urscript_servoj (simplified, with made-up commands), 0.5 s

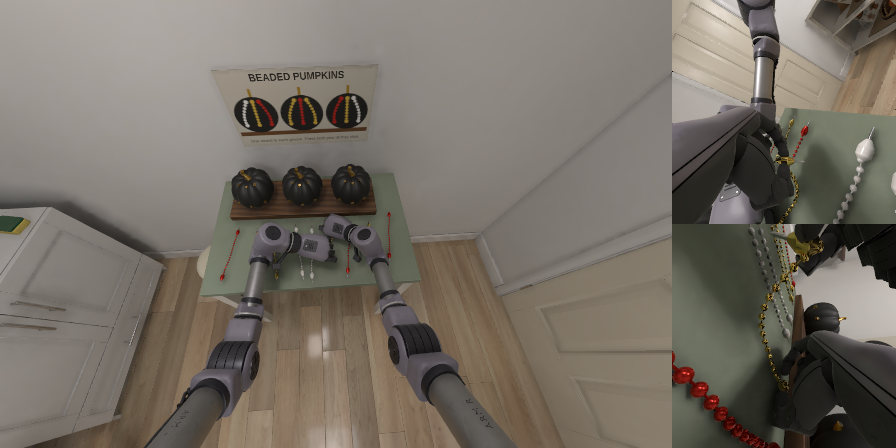R joints 30 -9 39 -122 35 48, 666 11 823, 68 2 -73, 13 98 15, 11, tips 15 29 108, 23 65 109, 5 44 75, -11 40 66, -27 38 60. L joints 23 0 62 -121 86 58, 525 25 868, 32 -39 -86, 36 89 -27, 1, tips 14 -34 108, 22 -55 109, 5 -45 63, -12 -43 56, -28 -40 51. Torso joints 575. Base. Head 0 60. Camera 227 0 1592, 50 0 -87, 0 -100 0
right: servoj([0.5289, -0.1611, 0.6878, -2.1359, 0.6061, 0.8392])
right: rq_move(227)
right: set_thumb([0.015, 0.029, 0.108])
right: set_index([0.023, 0.065, 0.109])
right: set_middle([0.005, 0.044, 0.075])
right: set_ring([-0.011, 0.040, 0.066])
right: set_little([-0.027, 0.038, 0.060])
left: servoj([0.4079, 0.0025, 1.0908, -2.1185, 1.4978, 1.0109])
left: rq_move(252)
left: set_thumb([0.014, -0.034, 0.108])
left: set_index([0.022, -0.055, 0.109])
left: set_middle([0.005, -0.045, 0.063])
left: set_ring([-0.012, -0.043, 0.056])
left: set_little([-0.028, -0.040, 0.051])
set_torso([0.575])
set_base([0.000, 0.000, 0.0000])
set_head([0.0016, 1.0461])

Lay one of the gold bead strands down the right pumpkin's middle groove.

right: servoj([0.5298, -0.1619, 0.6650, -2.1123, 0.5942, 0.8107])
right: rq_move(239)
right: set_thumb([0.015, 0.032, 0.109])
right: set_index([0.022, 0.061, 0.109])
left: servoj([0.4074, 0.0022, 1.0924, -2.1188, 1.4987, 1.0124])
left: rq_move(254)
left: set_thumb([0.016, -0.040, 0.105])
left: set_index([0.021, -0.050, 0.106])
left: set_little([-0.028, -0.041, 0.051])
set_base([0.000, 0.000, -0.0001])
